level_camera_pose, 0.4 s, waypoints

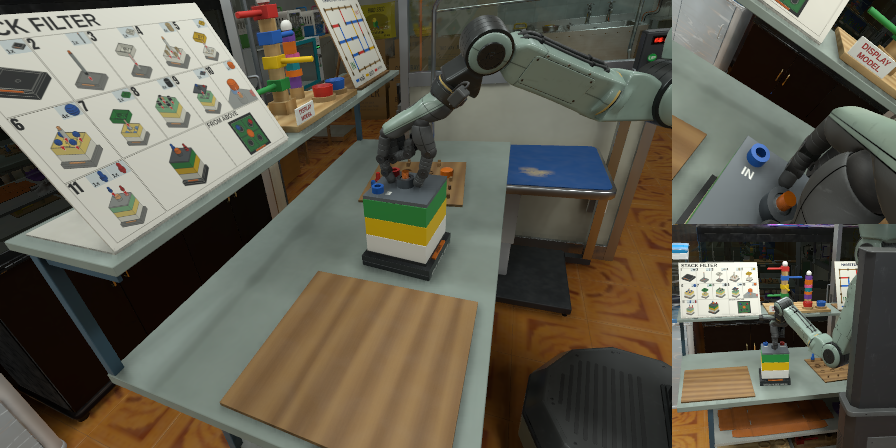R 102 303 674, -3 100 -2, -86 -2 51, 22, tips 20 29 148, 20 86 150, 8 54 76, -13 52 68. Base. Camera 494, -6 50 86, 99 12 0
R526576419497600498414498551022t500500500i500500500m500500500r500500500 B500500500

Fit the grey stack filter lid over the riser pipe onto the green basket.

R526575418497600499414498551026t500496500i500499500m500499500r500499500
